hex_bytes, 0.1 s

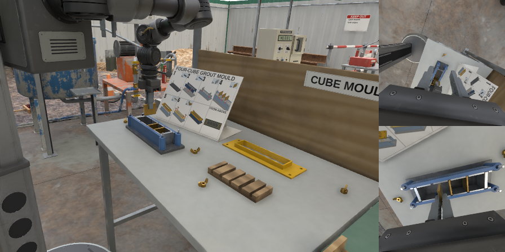R -156 320 1066, 0 100 0, 60 -1 -80, 5. L -357 44 1226, 0 100 0, 67 0 74, 40. Base. Camera 1277, 1 36 93, 100 -4 0

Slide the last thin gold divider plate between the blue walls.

7FA7B882C800800800FF9800800800800800800A24800800800
